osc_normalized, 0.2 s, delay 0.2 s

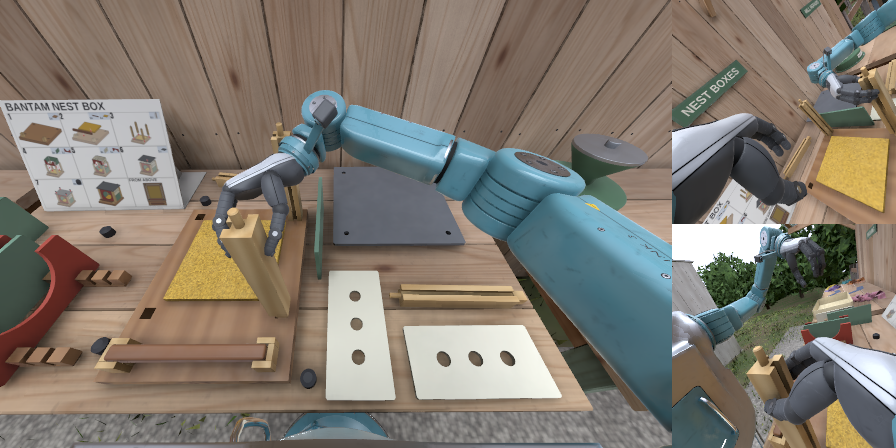R 332 113 251, -87 -4 -48, -4 100 -1, 29, tips 16 23 124, 23 68 126, 6 66 125. L 355 400 373, 21 -14 -97, -80 55 -25, 50, tips 15 -14 124, 24 -79 125, 7 -80 125. Base. Head 0 48. Camera 153 0 495, 67 0 -74, 0 -100 0

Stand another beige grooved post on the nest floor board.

[0.000, 0.000, -0.023, 0.000, 0.000, 0.000, 0.70, 0.000, 0.000, 0.000, 0.000, 0.000, 0.000, 0.000, 0.000, 0.000, 0.000, 0.000, 0.000, 0.000, 0.000, 0.000, -0.05, 0.000, 0.000, 0.000, 0.000, 0.000, 0.000, 0.000, 0.000, 0.000, 0.000, 0.000, 0.000, 0.000, 0.000]
